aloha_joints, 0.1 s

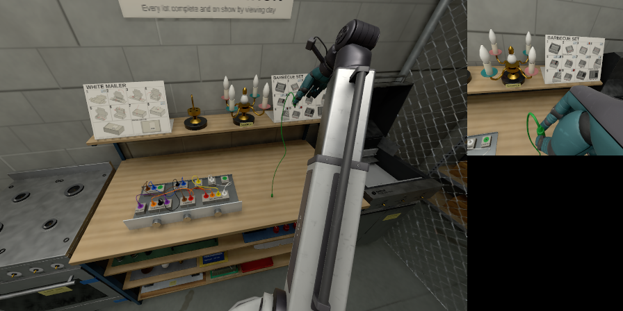R joints 32 135 183 21 -102 22, 575 -212 613, 14 45 -88, 83 -54 -14, 0, tips 12 40 123, 16 62 122, 7 33 72, -8 29 65, -17 31 58. Torso joints 692. Base. Camera 38 150 825, 77 -18 -61, -23 -97 0
[0.563, 2.352, 0.183, 0.367, -1.775, 0.391, 0.00, 0.012, 0.040, 0.123, 0.016, 0.062, 0.122, 0.007, 0.033, 0.072, -0.008, 0.029, 0.065, -0.017, 0.031, 0.058, 0.692, 0.000, 0.000, 0.000]

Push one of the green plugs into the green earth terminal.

[0.461, 2.371, 0.150, 0.230, -1.783, 0.529, 0.00, 0.015, 0.056, 0.116, 0.018, 0.048, 0.118, 0.007, 0.032, 0.070, -0.008, 0.029, 0.063, -0.017, 0.031, 0.057, 0.692, 0.000, 0.000, 0.000]
